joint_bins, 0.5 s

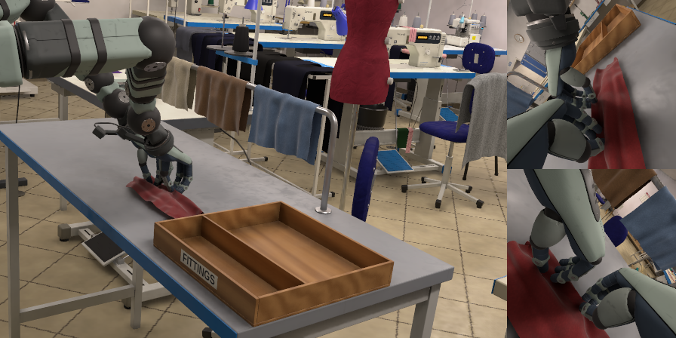R joints 99 10 56 89 45 26 -20, 561 -29 850, 0 0 -100, 99 12 0, 0, tips 13 37 102, 17 48 104, 4 47 105, -11 44 102. L joints 103 19 34 87 -5 -5 -74, 549 39 847, 5 -11 -99, -49 87 -12, 7, tips 12 -30 104, 17 -49 106, 3 -49 105, -10 -50 102. Torso joints 749. Base. Camera -175 -1245 1354, 59 75 -30, 80 -60 9

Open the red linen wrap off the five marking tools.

128 128 128 128 128 128 128 0 128 128 128 128 128 128 128 128 128 128 128 128 125 127 128 125 127 128 128 24 128 128 128 128 128 128 128 128 128 128 128 128 128 128 128 128
